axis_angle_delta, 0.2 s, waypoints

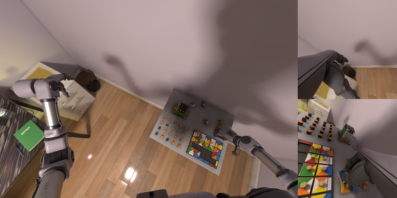R 201 -515 65, 0 1 -100, 92 40 1, 4, tips 15 38 124, 21 58 125, 5 56 125, -12 43 56, -28 40 51. L 593 424 338, 0 0 -100, -100 0 0, 96, tips 15 12 123, 26 -105 124, 5 -106 125, -16 -106 122, -40 -102 103. Base. Camera 215 -8 946, 36 -5 -93, -14 -99 0

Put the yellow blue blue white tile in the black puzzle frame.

right position: -4.3 4.3 0.1; rotation: 0.05 0.02 1.00 19.6; gripper: 0.0; thumb: 0.1 0.9 -0.3; index: 0.0 -0.4 -0.1; middle: 0.0 -0.3 -0.2; ring: 0.0 0.0 0.0; little: 0.0 0.0 0.0
left position: 0.0 0.0 0.0
base: 0.0 0.0 0.0
